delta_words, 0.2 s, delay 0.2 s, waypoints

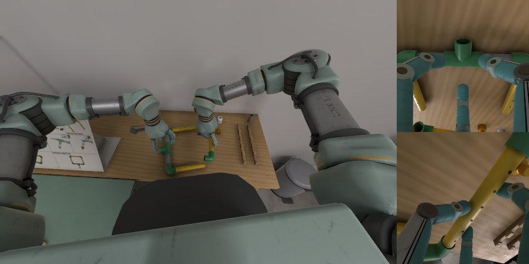R 45 538 375, 10 99 4, 99 -9 -4, 56, tips 0 3 140, 42 31 147, -41 33 146. L -165 531 334, 6 100 -4, -65 7 76, 48, tips 0 32 147, 28 -16 147, -28 -16 147. Base. Head -7 53. Camera 601, 0 80 60, 100 0 0

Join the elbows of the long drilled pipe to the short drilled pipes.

R right 5 down 23 near 3 ccw 10 tipright 14 close 15t500523479i494476497m506477498 L right 0 ccw 1 open 1t500500500i501500500m500499500 B500500500 E500500
